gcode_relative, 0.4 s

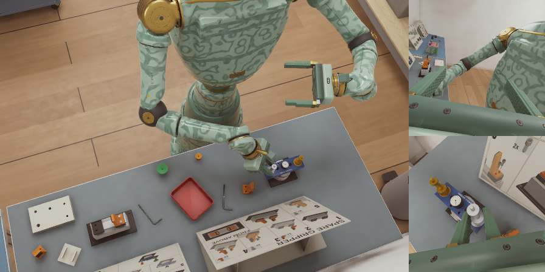R 475 13 986, 42 52 -75, 78 -63 0, 23. L 326 65 1299, -37 -93 -7, -93 36 9, 110. Base. Camera 789 -419 2288, -36 18 -92, 33 94 5

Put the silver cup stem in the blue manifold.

T1 G91 G1 X-2.1 Y0.3 Z-7.9 A0.0 B0.0 C0.0 S0.5
